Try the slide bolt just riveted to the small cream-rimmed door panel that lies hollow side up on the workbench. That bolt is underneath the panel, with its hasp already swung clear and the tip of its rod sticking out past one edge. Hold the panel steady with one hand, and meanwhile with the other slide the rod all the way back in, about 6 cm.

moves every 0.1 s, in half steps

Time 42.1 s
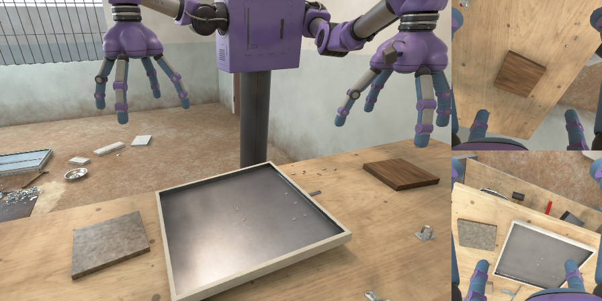C526 R447540403500600500600500492196t500390679i609500679m500609679r391500679 L592548383500600500400500508196t500610679i610500679m500390679r390500679

Rt500501500i498500500m500498500r502500500
Rt500505501i492500502m500492502r508500502
Rt500527508i483500505m500483505r517500505
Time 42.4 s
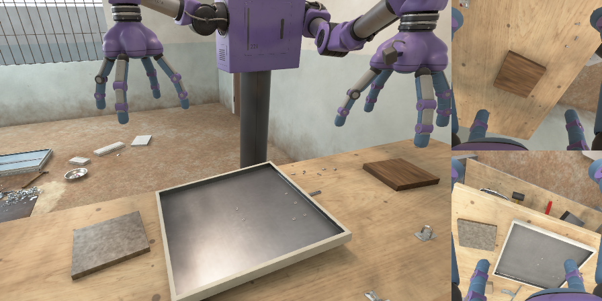C526 R447540403500600500600500493195t500392679i606500680m500606680r394500680 L592548383500600500400500508196t500610679i610500679m500390679r390500679

Rt500527507i482500504m500482504r518500504
Rt500527506i485500504m500485504r515500504
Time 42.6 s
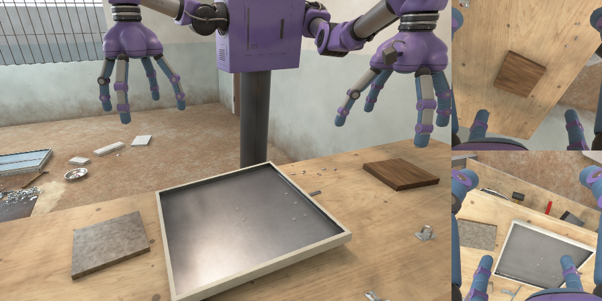C526 R447540403500600500600500493162t500413686i595500683m500595683r405500683 L592548383500600500400500508196t500610679i610500679m500390679r390500679

Rt500528502i487500503m500487503r513500503
Rt500528501i488500503m500488503r512500503
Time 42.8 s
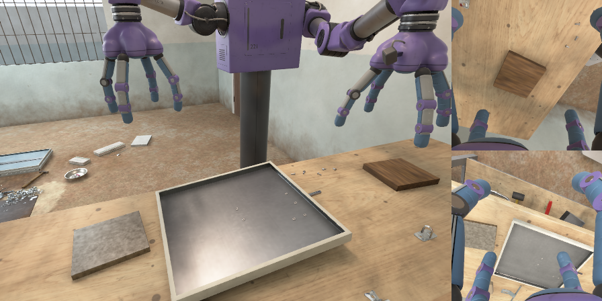C526 R447540403500600500600500493139t500428688i587500685m500587685r413500685 L592548383500600500400500508196t500610679i610500679m500390679r390500679

Rt500524499i488500502m500488502r512500502
Rt500519500i487500502m500487502r513500502
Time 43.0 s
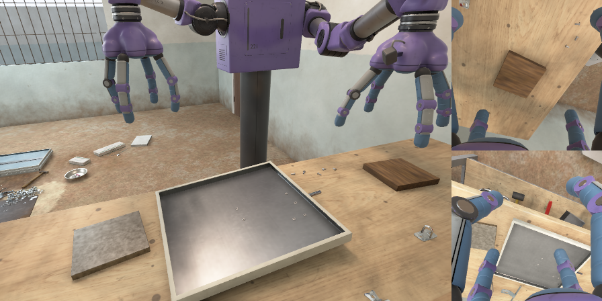C526 R447540403500600500600500493113t500447688i579500686m500579686r421500686 L592548383500600500400500508196t500610679i610500679m500390679r390500679

Rt500518499i487500502m500487502r513500502
Rt500518497i488500501m500488501r512500501
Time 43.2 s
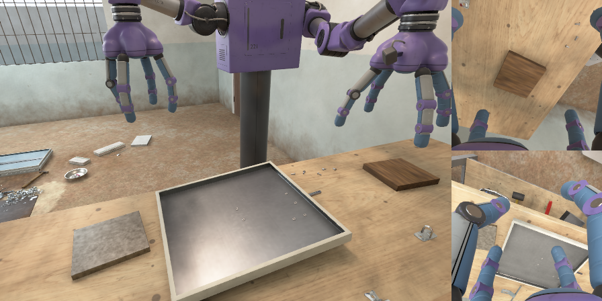C526 R447540403500600500600500493094t500458688i571500688m500571688r429500688 L592548383500600500400500508196t500610679i610500679m500390679r390500679

Rt500521496i487500501m500487501r513500501
Rt500520495i487500500m500487500r513500500
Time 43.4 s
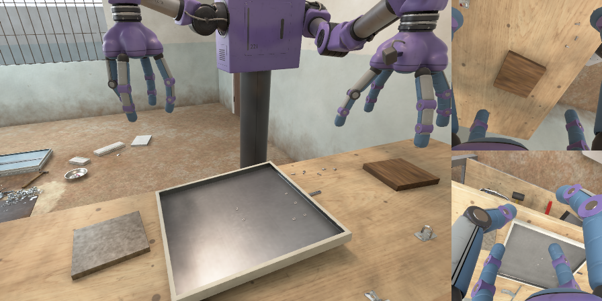C526 R447540403500600500600500493074t500471685i564500688m500564688r436500688 L592548383500600500400500508196t500610679i610500679m500390679r390500679

Rt500519494i487500500m500487500r513500500
R502504496499500498500t500512495i487500499m500487499r513500499 L495506499500500504500
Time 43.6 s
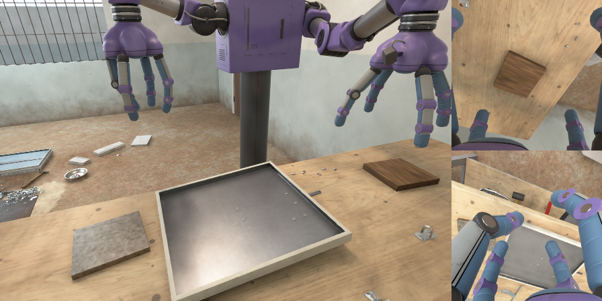C526 R447540403500600500600500493053t500484681i556500688m500556688r444500688 L592548383500600500400500508196t500610679i610500679m500390679r390500679

R509508492498498497500i488500499m500488499r512500499 L487514498499500510500
R519514484494498494500i488500499m500488499r512500499 L476524498499502517500
